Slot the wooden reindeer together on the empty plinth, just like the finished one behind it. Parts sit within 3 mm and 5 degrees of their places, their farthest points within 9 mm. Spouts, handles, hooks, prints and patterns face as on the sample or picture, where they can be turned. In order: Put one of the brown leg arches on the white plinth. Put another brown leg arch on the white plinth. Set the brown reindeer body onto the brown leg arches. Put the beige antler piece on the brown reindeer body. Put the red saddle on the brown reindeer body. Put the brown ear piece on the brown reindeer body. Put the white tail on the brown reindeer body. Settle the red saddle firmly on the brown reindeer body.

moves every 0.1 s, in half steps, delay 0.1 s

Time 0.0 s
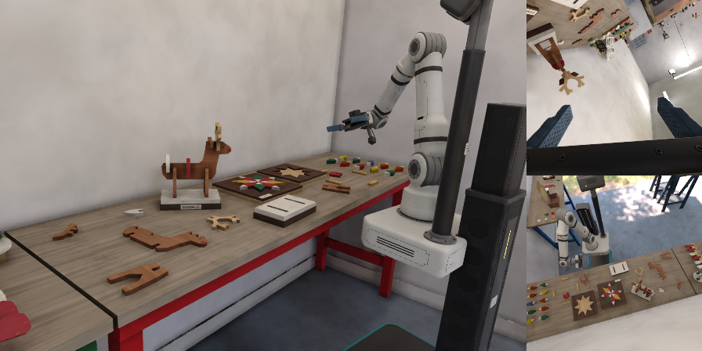C515 R571547621422507437555458427110e633476595

hold
B500500506
B500500521
B500500541
R499500497 B500500557
B500501560
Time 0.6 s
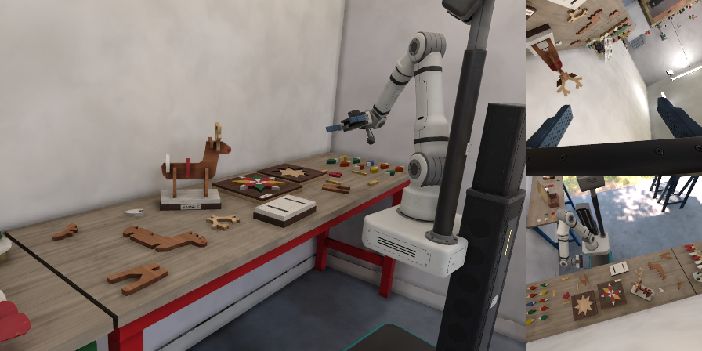C515 R569547618425507434558458430110e631476594

B500501550
B501501534
B501502524
B501502523
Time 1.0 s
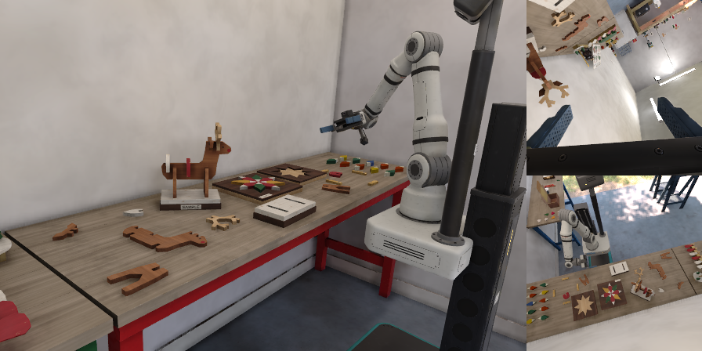C515 R564547610431507428564458435110e628476592

B502502528
B503502535
B504502543
B504503552
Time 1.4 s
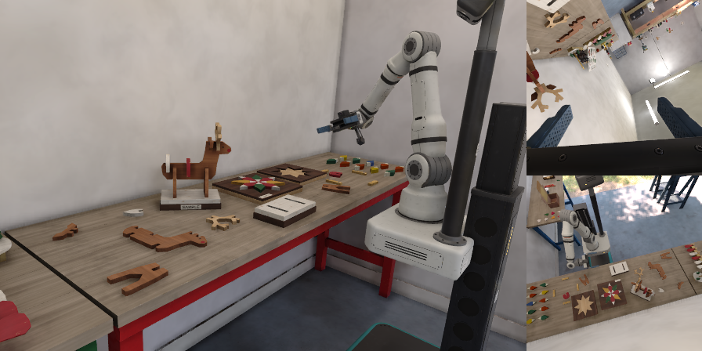C515 R560547606435507424567458439110e625476592

B505503560
B505503568
B506504576
B506504584
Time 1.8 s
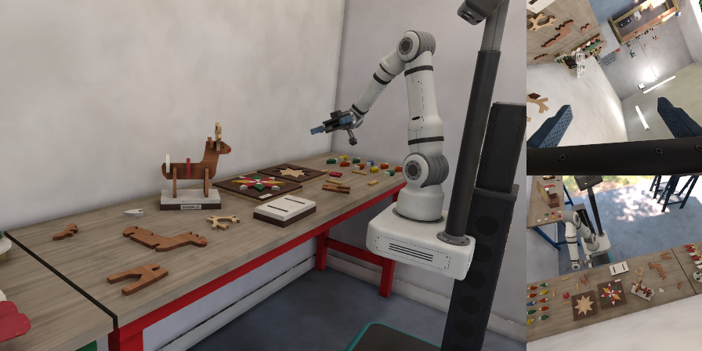C515 R554547597444507417574458447110e619476590

R501500498 B507505589
B508506594
B509507601
B510508606
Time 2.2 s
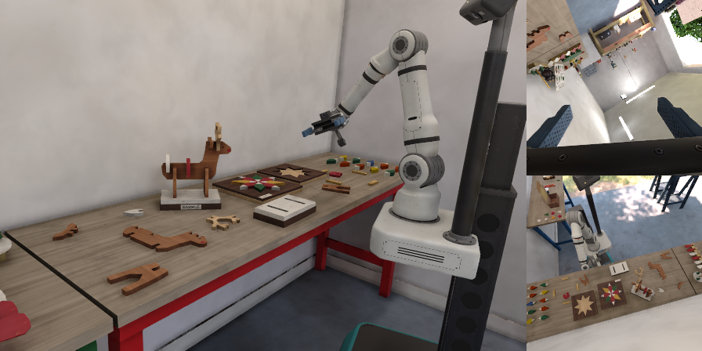C515 R546547581461507408582458462110e611476586

B511509609
R499500497500498500500 B511510611
B511511613
B512513614
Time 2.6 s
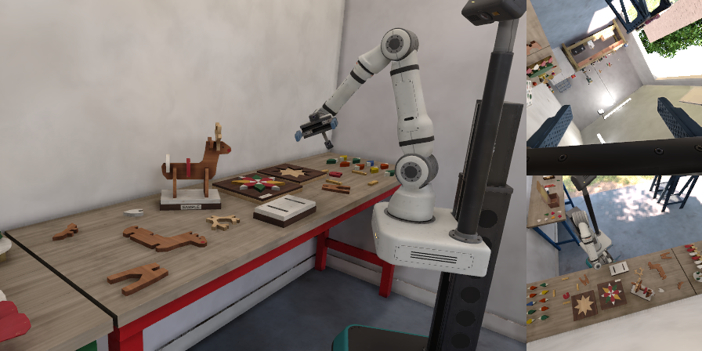C515 R541547558485507401589458484110e602476579

B512513612
B511513611
B514517607
B514516599
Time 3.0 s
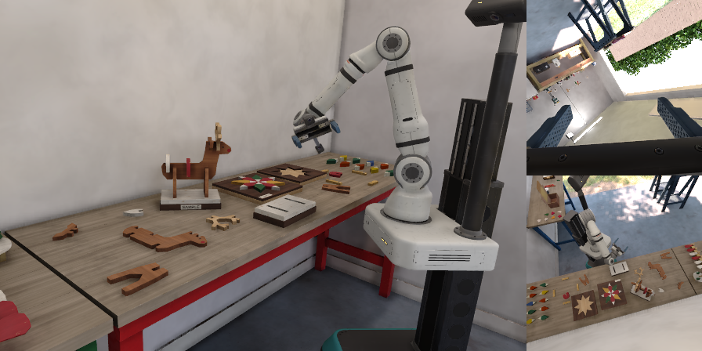C515 R542547531514507401591459510110e594476567

B511512595
B513518588
B511517582
B508514581
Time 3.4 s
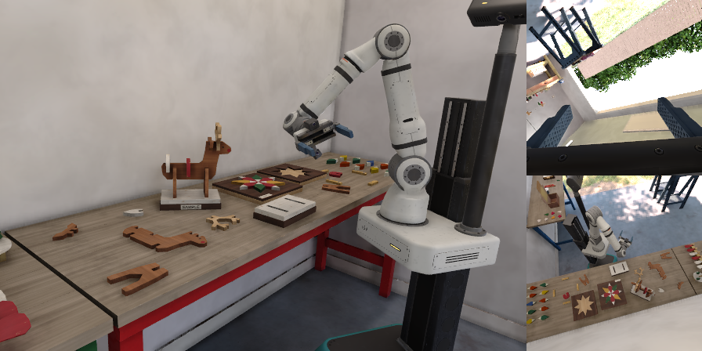C515 R547548504539508408585458532110e589476556

B509519577
B507520574
B503517573
B504522569
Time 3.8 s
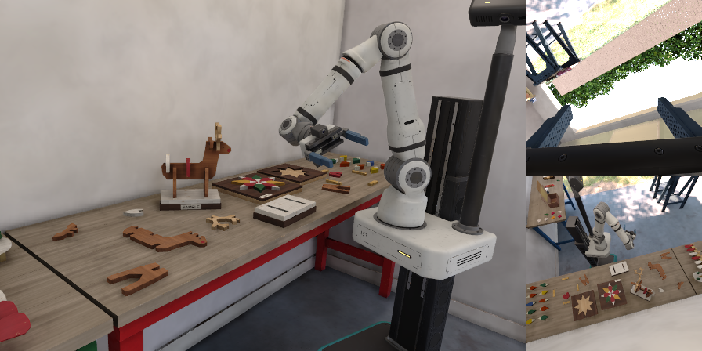C515 R557547488558507419576458550110e587476546

R498504487 B504523562
B502521560
B504524551
R501504490502502501500 B502524540
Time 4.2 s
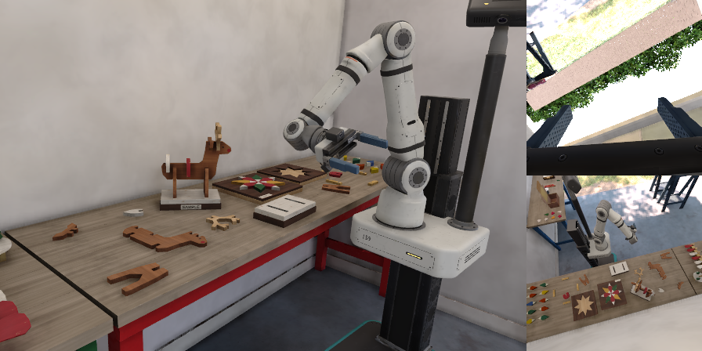C515 R567547475571507430566459563110e587476537

B499523535
R499496510 B499525530
B499525529
B499525524
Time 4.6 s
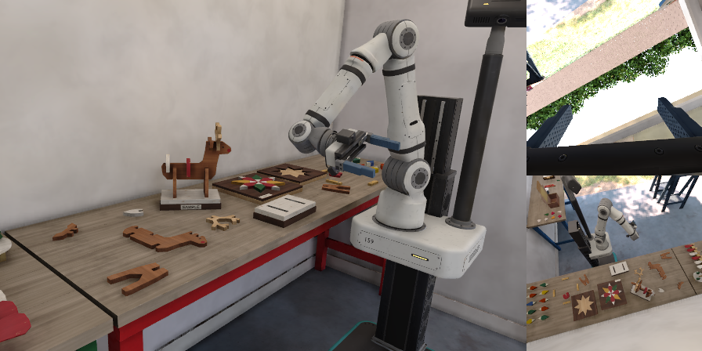C515 R573547469575507435562458567110e587476534

B499526516
hold
hold
hold
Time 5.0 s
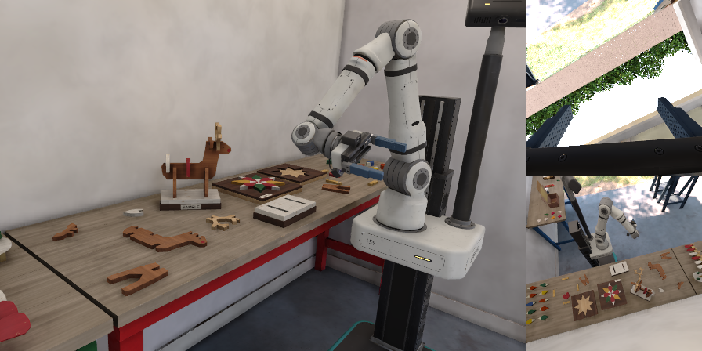C515 R574547468577507437560458568110e588476534

hold
hold
hold
hold
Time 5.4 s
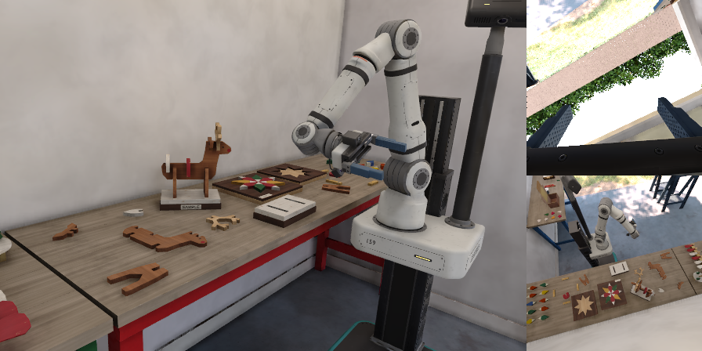C515 R575547468577507437560458568110e588476534

hold
R488506498504502501500 B500500500
R471514497510504503500
R444526493517508507500
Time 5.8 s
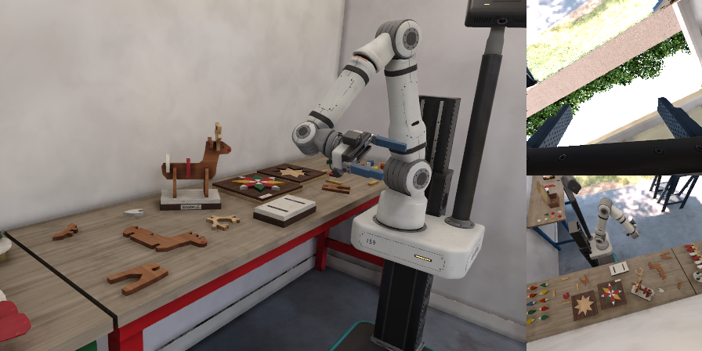C515 R574548468577509437561458567110e587476534

R420536489524512510497
R401546488530516512500
R390550490532518512496
R385552491532520512500
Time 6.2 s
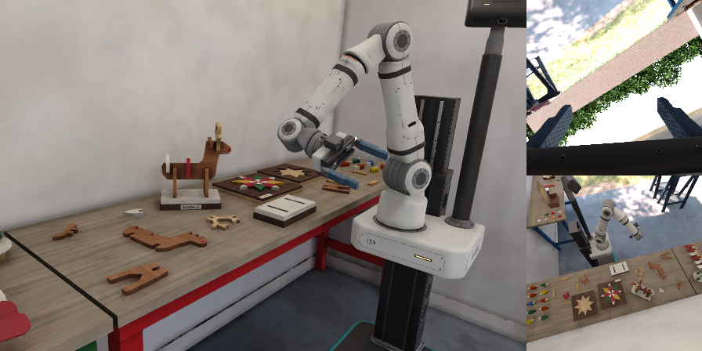C515 R557556466570525433569451554106e578479532

R383552492532522512500
R385552493532526510500
R385550493531526510500
R383552492530528512497
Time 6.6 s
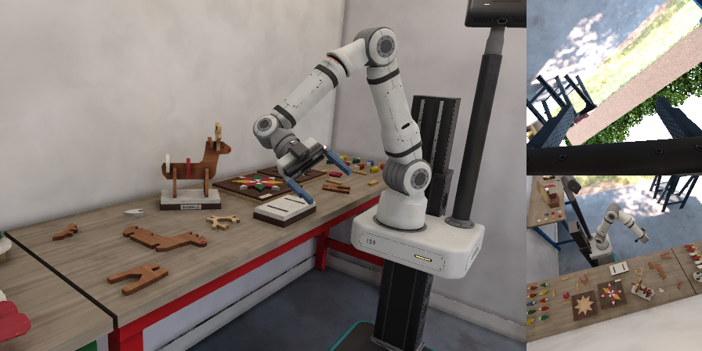C515 R534566465557544431579447531106e568484530

R381552492528528511496
R383552492528530511500
R383552492527530513500
R383550490525532514500
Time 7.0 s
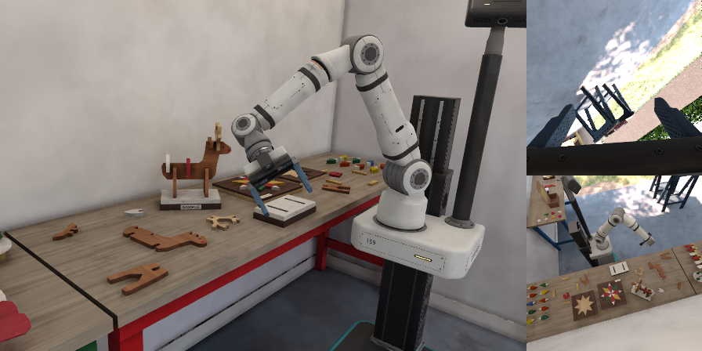C515 R510576464541561432586449506102e559489528

R383550490525532514500
R381550492525532514500
R380550494524530516496
R380550495524530518500
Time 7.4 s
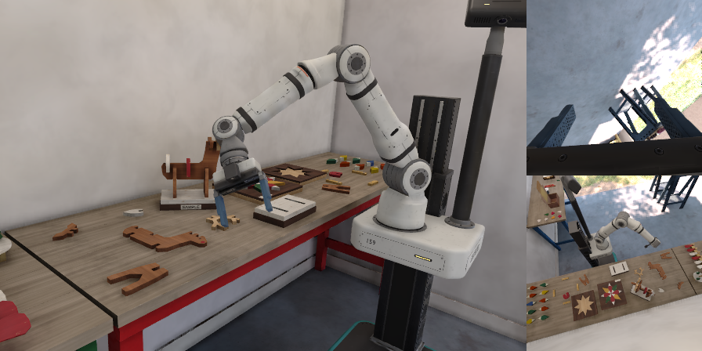C515 R487587462521575438589459479102e550497524

R382550496524530518500
R382548496521530519500
R382548496521528521500
R383548499521528521500
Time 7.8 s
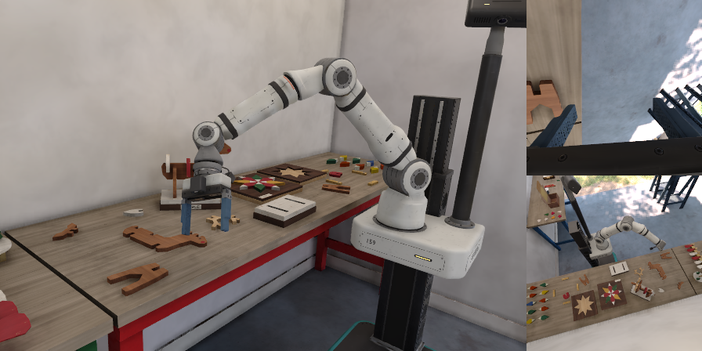C515 R463596462499585448586474456098e541507520

R383548499518528523500
R391544499516528522500
R401540500512524521500
R427528498509518518500
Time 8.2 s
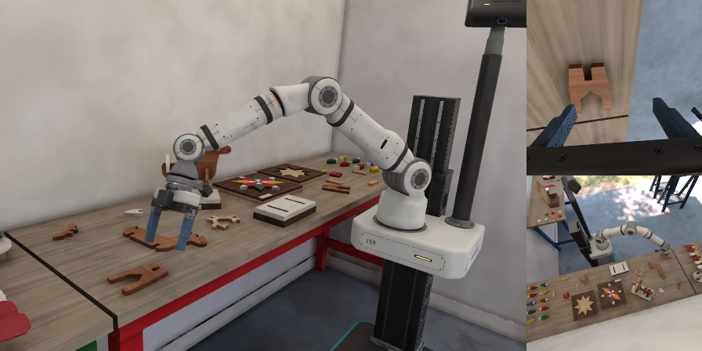C515 R440606462479590461579492439098e533520515

R453520498505512512500
R478506497502506507500
R492502499
hold
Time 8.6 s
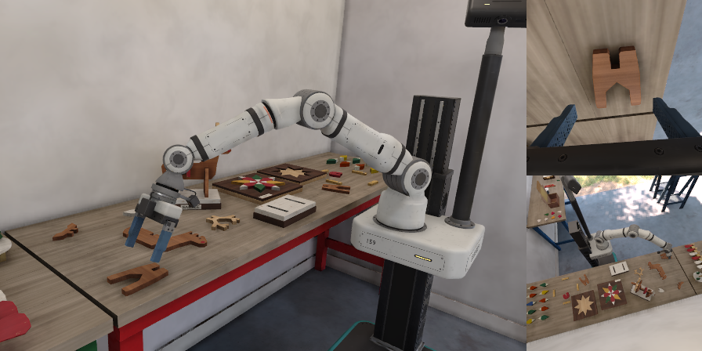C515 R432609462470589466574500433098e531524514

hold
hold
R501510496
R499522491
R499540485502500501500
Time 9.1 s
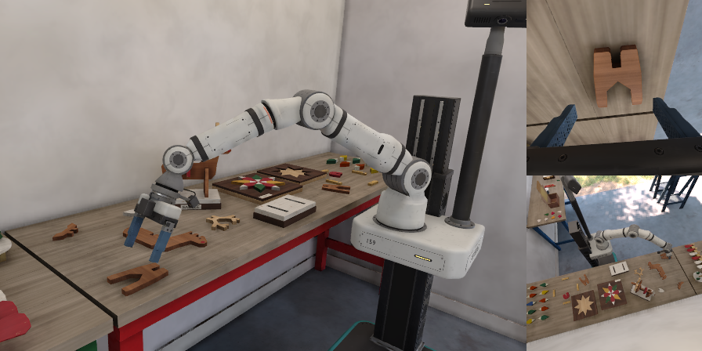C515 R432610461470589466575500433098e530525513

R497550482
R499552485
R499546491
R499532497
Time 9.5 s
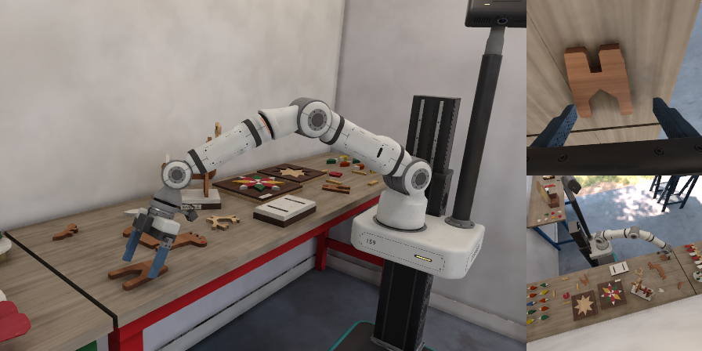C515 R431620458470589467574500433098e528531511

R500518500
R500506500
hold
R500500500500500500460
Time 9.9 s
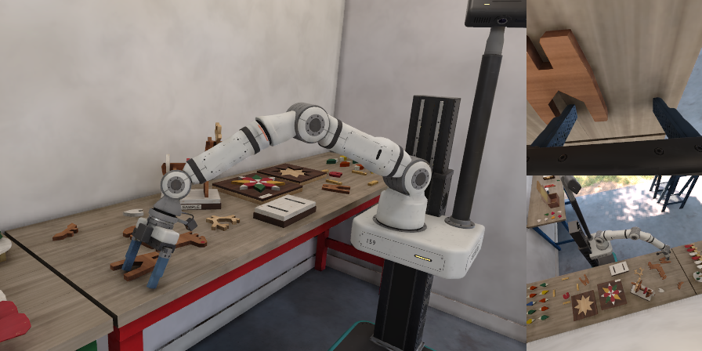C515 R431623458469589466574500433098e528533510

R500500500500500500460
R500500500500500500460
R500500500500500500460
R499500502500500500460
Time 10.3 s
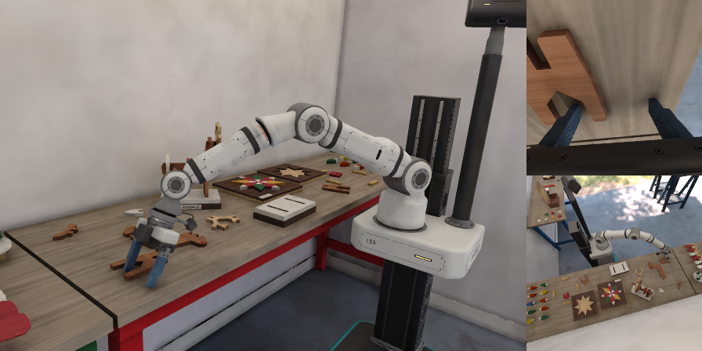C515 R431623458470589466575500433077e528533510

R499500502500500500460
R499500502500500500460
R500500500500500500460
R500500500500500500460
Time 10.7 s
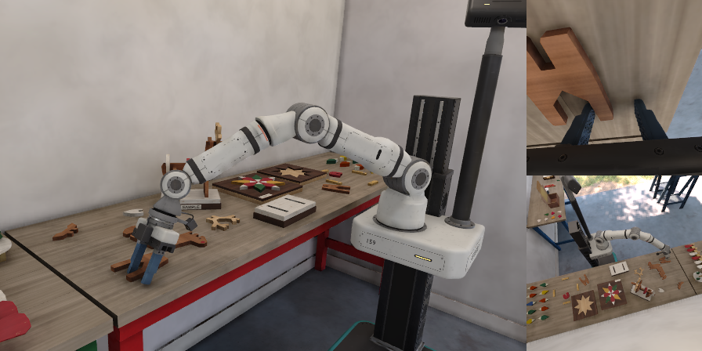C515 R431623458470589466575500433041e528533510

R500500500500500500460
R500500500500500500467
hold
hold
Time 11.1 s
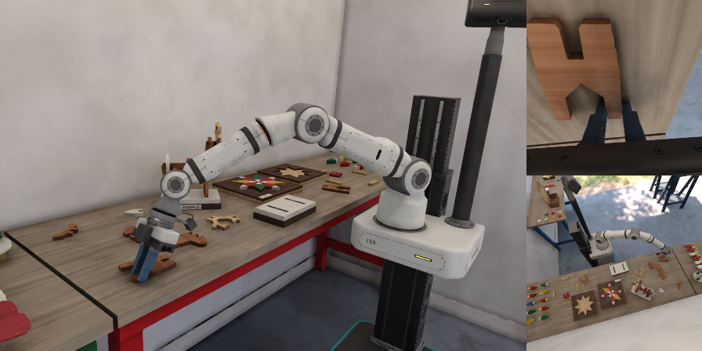C515 R431623458470589466575500433018e528533510

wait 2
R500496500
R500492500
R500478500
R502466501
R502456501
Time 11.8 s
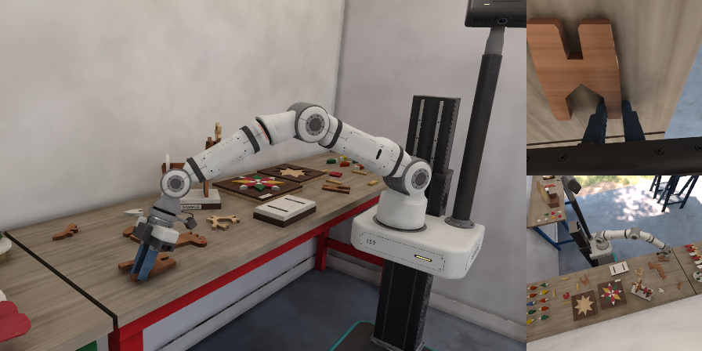C515 R431621458470589466575500433018e528531511

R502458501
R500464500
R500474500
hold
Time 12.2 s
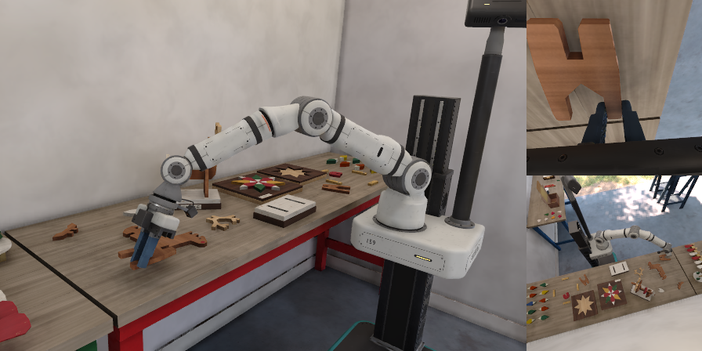C515 R431613458470589466575500433018e530528511

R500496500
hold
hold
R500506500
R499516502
